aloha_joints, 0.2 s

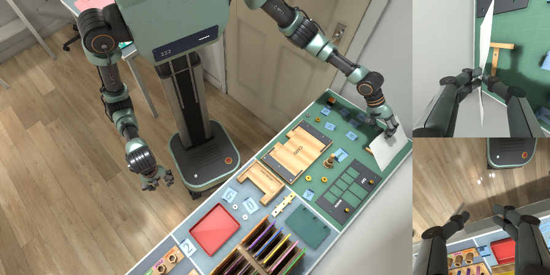R joints -5 11 114 12 -109 -85, 382 -280 108, 0 0 -100, 0 100 0, 41, tips 0 -30 145, 12 28 147, -12 28 147. L joints 14 40 57 44 -37 -6, 584 619 90, 63 20 -76, -72 -23 -66, 0, tips 0 8 145, 12 -5 146, -12 -5 146. Torso joints 817. Base. Camera 809 -175 1069, -48 13 -87, 41 91 -10
[0.240, 0.702, 0.996, 0.762, -0.650, -0.099, 0.00, 0.000, 0.008, 0.145, 0.012, -0.005, 0.146, -0.012, -0.005, 0.146, -0.091, 0.197, 1.994, 0.207, -1.895, -1.486, 0.32, 0.000, -0.030, 0.145, 0.012, 0.028, 0.147, -0.012, 0.028, 0.147, 0.817, 0.000, 0.000, 0.000]

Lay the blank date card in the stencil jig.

[0.091, 0.801, 1.283, 0.708, -0.739, 0.146, 0.00, 0.000, 0.001, 0.141, 0.012, 0.000, 0.144, -0.012, 0.000, 0.144, -0.091, 0.198, 1.993, 0.208, -1.894, -1.486, 0.33, 0.000, -0.029, 0.146, 0.012, 0.029, 0.147, -0.012, 0.029, 0.147, 0.817, 0.000, 0.000, 0.000]
